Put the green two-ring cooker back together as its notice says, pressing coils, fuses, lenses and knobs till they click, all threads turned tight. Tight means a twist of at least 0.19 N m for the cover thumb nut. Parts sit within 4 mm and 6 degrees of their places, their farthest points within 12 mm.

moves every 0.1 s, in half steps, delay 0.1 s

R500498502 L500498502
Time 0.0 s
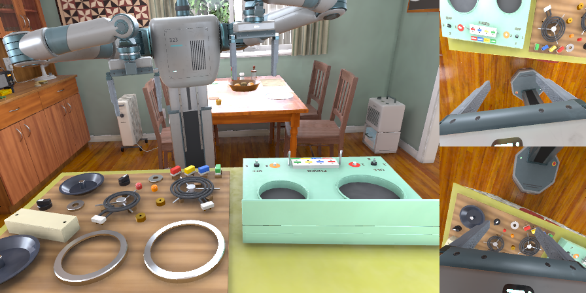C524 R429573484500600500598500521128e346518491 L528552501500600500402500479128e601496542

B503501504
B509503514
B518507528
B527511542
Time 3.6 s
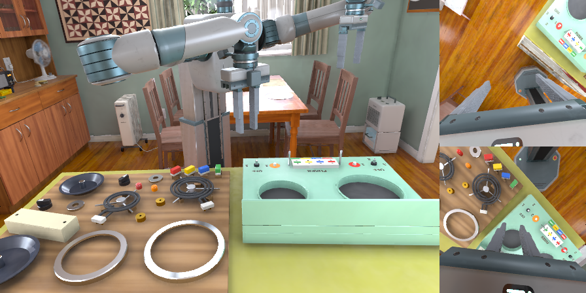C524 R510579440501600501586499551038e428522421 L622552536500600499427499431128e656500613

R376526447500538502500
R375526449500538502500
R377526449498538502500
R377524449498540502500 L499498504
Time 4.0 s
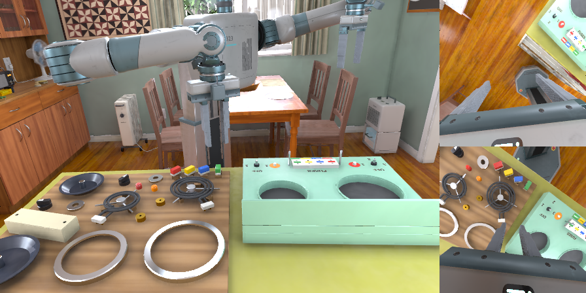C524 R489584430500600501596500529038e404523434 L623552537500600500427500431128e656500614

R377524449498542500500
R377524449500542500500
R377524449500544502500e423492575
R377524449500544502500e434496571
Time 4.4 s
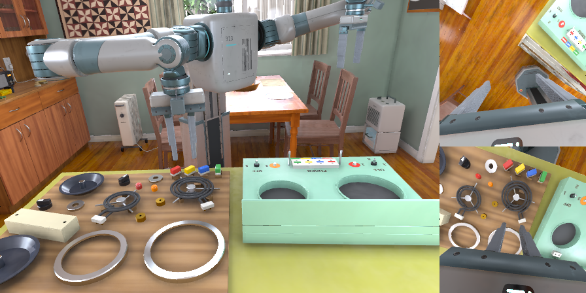C524 R467589420500600501600499504038e387521448 L623552537500600500427500431128e656500614

R378524447498544502500e443498567
R377524449498544502500
R377524449498544502500
R377524449498544500500
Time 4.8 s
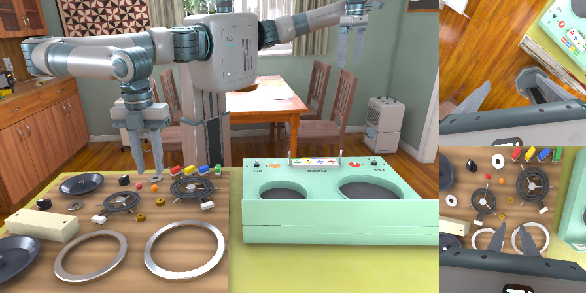C524 R446593411500600501597500477038e377521460 L623552537500600500427500431128e656500614

R377524449498542500500e472498544
R377524449500542502500
R379524449500542502500
R379524449498542502500
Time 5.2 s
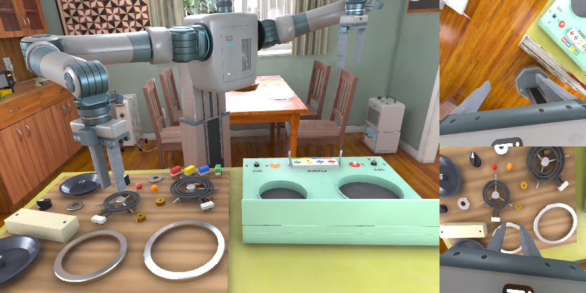C524 R424598401501600501588500452038e373520467 L623552537500600500427500431128e656500614

R377524449498540502500e491502515
R377524449498538502500e497504506
R379524449498538502500e503506492
R379526449500536502500e509504483
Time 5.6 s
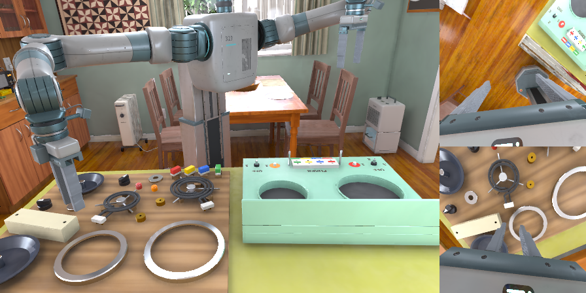C524 R403603391501600501574500433038e372520469 L623552537500600500427500431128e656500614

R380526447498534502500e512508478
R380528447498532502500e518510469
R381530450498530502500e524510460
R391534453500526502500e531512451
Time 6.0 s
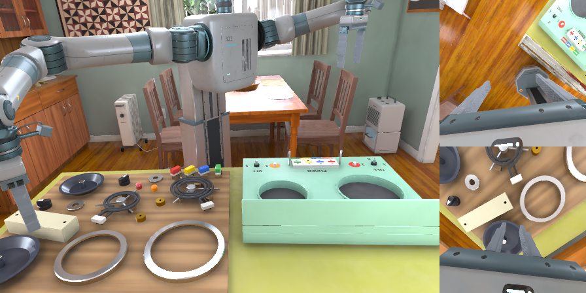C524 R381608382501600501559500419038e374522464 L623552537500600500427500431128e656500614

R404536458500520502500e537512444
R430532469498514502500e535512454
R457526480497508504500e527510466
R481516490e515510482
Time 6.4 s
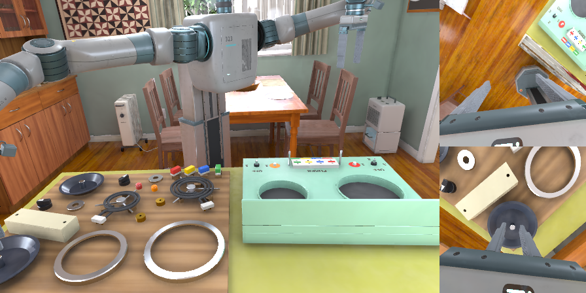C524 R367615376501600501550500413038e380524456 L623552537500600500427500431128e656500614

Re506504491
hold
R500498502500500500500
hold
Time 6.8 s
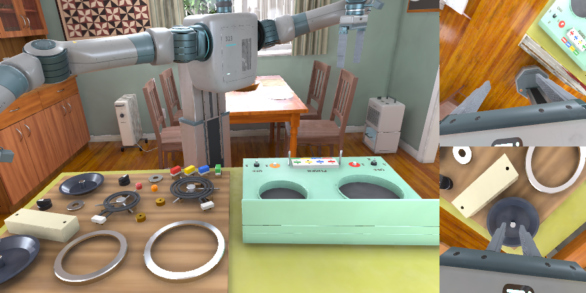C524 R366616375500600500550500413038e381524456 L623552537500600500427500431128e656500614

hold
hold
R501496504
hold
hold
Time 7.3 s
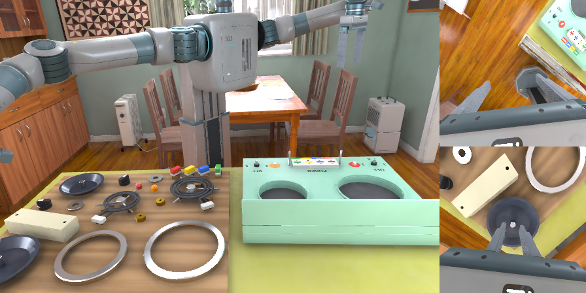C524 R367616375500600500550500413038e381524455 L623552537500600500427500431128e656500614

L501498506
hold
hold
hold
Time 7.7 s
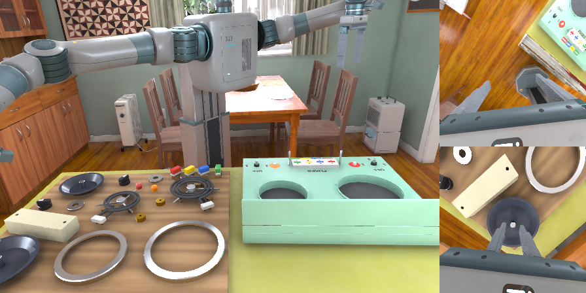C524 R367616375500600500550500413038e381524455 L623552538500600500427500431128e656500614

R500514502 L499498504
R498532502
R498540502
R500538502
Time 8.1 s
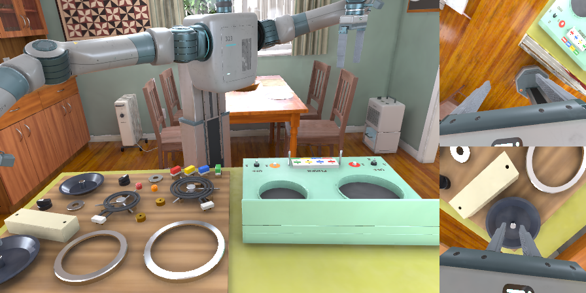C524 R366620375500600500550500413038e382525454 L623552538500600500427500431128e656500614

R500534502
R500530502
R500520502
hold
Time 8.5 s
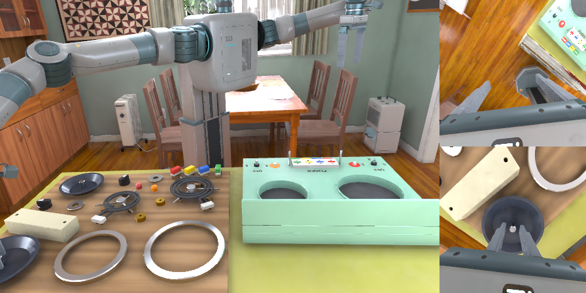C524 R366626375500600500550500413038e384526451 L623552538500600500427500431128e656500614

hold
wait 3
R501496504
R501494506
hold
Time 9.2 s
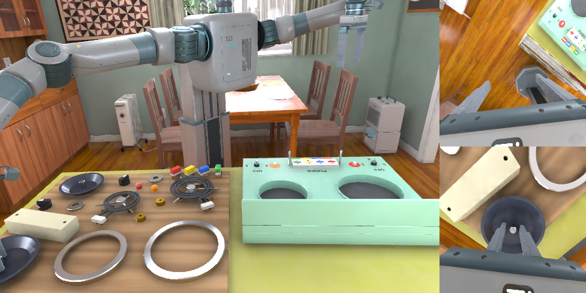C524 R366627375500600500550500413038e384526451 L623552538500600500427500431128e656500614

R501494504
hold
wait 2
R502498502500500500462
hold
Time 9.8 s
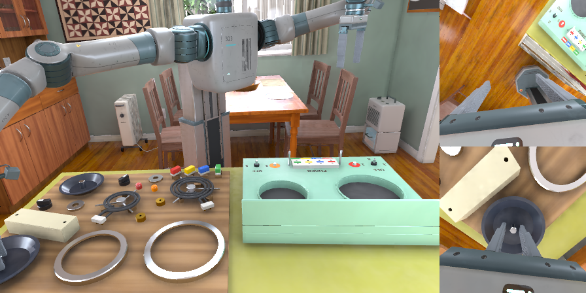C524 R366626375500600500550500413038e384526452 L623552538500600500427500431128e656500614

hold
R499496504
hold
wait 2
R500484502
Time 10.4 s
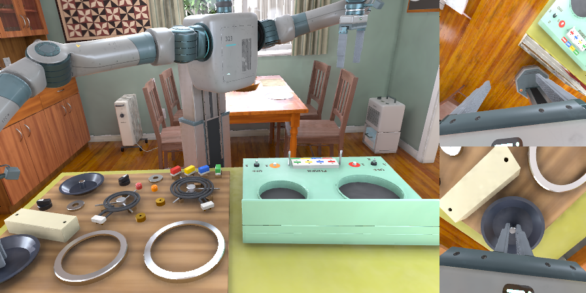C524 R366626375500600500550500413017e384526452 L623552538500600500427500431128e656500614

R502468502
R508438503
R513410506
R529390509498502500500
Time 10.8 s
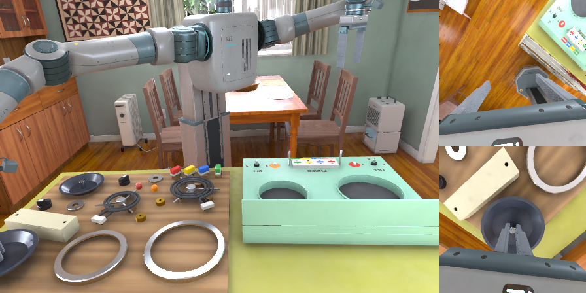C524 R367618375500600500550500413017e381524455 L623552538500600500427500431128e656500614

R545382512e471486537
R567388514e476492532
R587402516500504500500
R606422520
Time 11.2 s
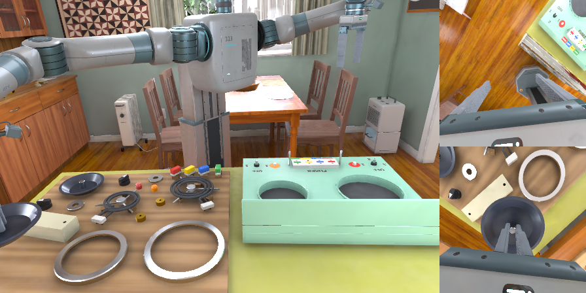C524 R378599377499600499548500412017e376521462 L623551538500600500427500431128e656500614

R618440524500504498500
R626458525500504498500
R629472526500506498500
R633484527502506498500e515506476
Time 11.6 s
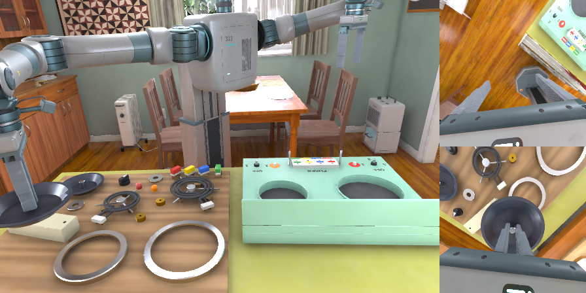C524 R399590381499600499546500411017e375520463 L623552538500600500427500431128e656500614

R635492527502506498500
R636496525500506498500
R636498525500506498500
R635498527500506498500
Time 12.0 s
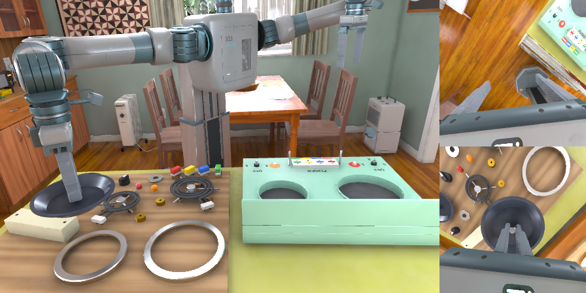C524 R422590385499600500542500409017e379521458 L623552538500600500427500431128e656500614

R633498527500506498500
R633496527500506498500
R633496527500508498500
R633496527500508498500
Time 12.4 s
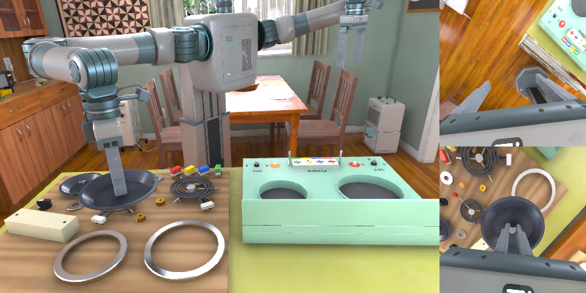C524 R446590389500600500538500408017e386522450 L623552538500600500427500431128e656500614

R633496527500508498500
R631496526500506498500
R631498526500506500500
R633496527500508500500e584508432
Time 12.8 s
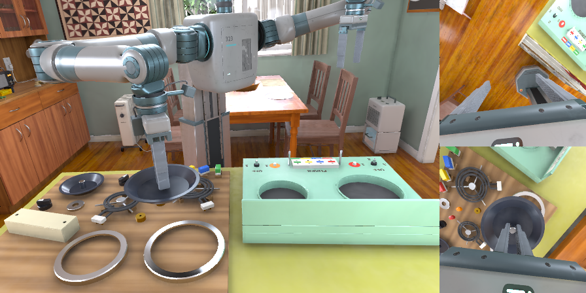C524 R469590393500600500534500406017e397524439 L623552538500600500427500431128e656500614

R633496527500508500500e590506433
R633496527500508498500e595502436
R631496526500506498500
R631496526500506498500
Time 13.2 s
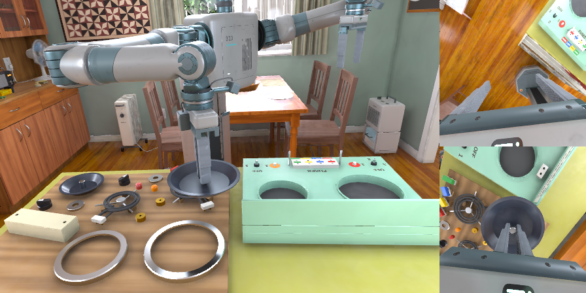C524 R493590398500600500529500404017e413524428 L623552538500600500427500431128e656500614

R631496526500508500500
R633496527498508500500
R634496525498508500500
R634496525498506498500
